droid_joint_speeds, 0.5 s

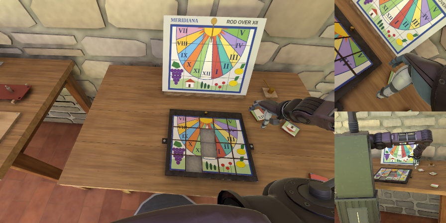R joints 42 97 -79 108 58 -20 36, 373 -442 908, -1 0 -100, 100 -1 -1, 75, tips 13 -4 105, 20 83 106, 5 83 105, -8 34 55, -18 32 50. Torso joints 722. Base. Camera 120 -17 1432, 55 -10 -83, -19 -98 0

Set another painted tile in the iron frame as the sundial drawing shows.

[0.09, 0.02, -0.10, -0.16, -0.35, -0.19, 0.80, 0.08, 0.000, 0.000, 0.000, 0.000, 0.000, 0.000, 0.000, 0.000, 0.000, 0.000, 0.000, 0.000, 0.000, 0.000, 0.000, 0.000, 0.000, 0.000, 0.000]
